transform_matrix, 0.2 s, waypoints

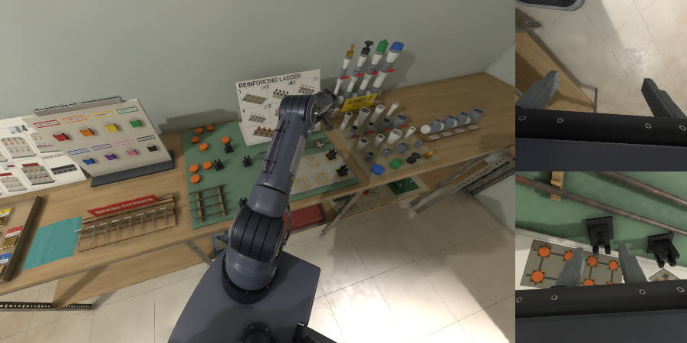R 88 -834 69, 27 -13 -95, 43 90 0, 44. L 315 362 264, 0 0 -100, 0 100 0, 110. Base. Head -66 54. Camera 0 -68 744, 24 -53 -81, -91 -41 0
right matrix: -0.863 0.428 0.267 0.088 0.408 0.904 -0.129 -0.834 -0.297 -0.003 -0.955 0.069; gripper: 0.044
left matrix: -1.000 0.000 -0.002 0.315 0.000 1.000 0.000 0.362 0.002 0.000 -1.000 0.264; gripper: 0.110
base: 0.000 0.000 0.000
head: -1.148 0.950

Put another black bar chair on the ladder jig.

right matrix: -0.874 0.394 0.285 0.089 0.375 0.919 -0.122 -0.834 -0.310 0.000 -0.951 0.050
left matrix: -1.000 0.000 -0.001 0.315 0.000 1.000 -0.001 0.363 0.001 -0.001 -1.000 0.264
